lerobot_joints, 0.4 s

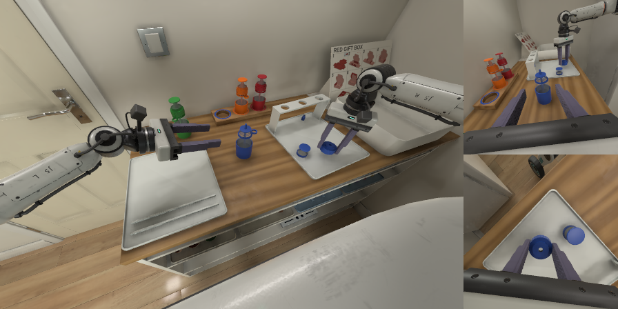R joints 76 83 -80 91 -92 86 -122, 406 -524 913, 0 0 -100, 77 64 0, 52. L joints 67 33 -78 93 -59 30 -53, 513 -92 1017, 14 -94 -32, -99 -15 0, 72. Torso joints 378. Base. Head -20 49. Camera 143 -27 1345, 62 -23 -75, -34 -94 0
{"right_j1.pos": 76.2, "right_j2.pos": 83.0, "right_j3.pos": -80.2, "right_j4.pos": 91.3, "right_j5.pos": -91.9, "right_j6.pos": 86.1, "right_j7.pos": -121.6, "right_grip.pos": 41, "left_j1.pos": 67.4, "left_j2.pos": 33.0, "left_j3.pos": -77.6, "left_j4.pos": 92.9, "left_j5.pos": -59.2, "left_j6.pos": 30.3, "left_j7.pos": -53.3, "left_grip.pos": 57, "t1.pos": 378.1, "forward.pos": 0.0, "left.pos": 0.0, "turn_left.pos": 0.0, "pan.pos": -20.1, "tilt.pos": 48.7}

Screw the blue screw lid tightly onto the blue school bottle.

{"right_j1.pos": 86.0, "right_j2.pos": 76.2, "right_j3.pos": -81.1, "right_j4.pos": 95.0, "right_j5.pos": -90.7, "right_j6.pos": 95.2, "right_j7.pos": -127.8, "right_grip.pos": 36, "left_j1.pos": 68.1, "left_j2.pos": 33.1, "left_j3.pos": -77.9, "left_j4.pos": 93.1, "left_j5.pos": -58.9, "left_j6.pos": 30.1, "left_j7.pos": -52.9, "left_grip.pos": 57, "t1.pos": 374.6, "forward.pos": 0.0, "left.pos": 0.1, "turn_left.pos": 0.0, "pan.pos": -20.1, "tilt.pos": 48.7}
